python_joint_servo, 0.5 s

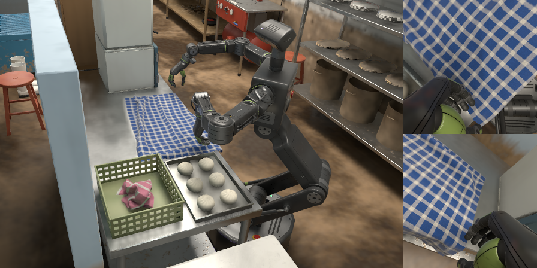R joints 92 40 -97 75 94 -57 -1, 600 -199 868, -12 -7 -99, 81 58 -14, 32, tips 15 24 124, 21 70 125, 4 70 125, -13 70 122, -28 72 109. L joints 117 82 -121 141 97 -83 93, 231 242 868, -57 -41 -71, -59 -40 70, 31, tips 15 -24 124, 21 -70 125, 4 -70 125, -12 -70 121, -28 -72 109. Torso joints 331. Camera -194 1588 1804, 28 -79 -55, -93 -37 7
right.servo_j([1.613, 0.699, -1.686, 1.311, 1.644, -0.988, -0.014])
right.gripper.move(0.032)
right.move_thumb(0.015, 0.024, 0.124)
right.move_index(0.021, 0.070, 0.125)
right.move_middle(0.004, 0.070, 0.125)
right.move_ring(-0.013, 0.070, 0.122)
right.move_little(-0.028, 0.072, 0.109)
left.servo_j([2.050, 1.424, -2.115, 2.464, 1.690, -1.452, 1.617])
left.gripper.move(0.031)
left.move_thumb(0.015, -0.024, 0.124)
left.move_index(0.021, -0.070, 0.125)
left.move_middle(0.004, -0.070, 0.125)
left.move_ring(-0.012, -0.070, 0.121)
left.move_little(-0.028, -0.072, 0.109)
torso.move(0.331)

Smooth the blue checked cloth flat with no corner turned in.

right.servo_j([1.701, 0.764, -1.679, 1.415, 1.648, -0.998, 0.049])
right.move_index(0.021, 0.071, 0.126)
right.move_ring(-0.013, 0.071, 0.122)
left.servo_j([2.146, 1.329, -1.979, 2.312, 1.710, -1.555, 1.486])
left.move_index(0.021, -0.071, 0.125)
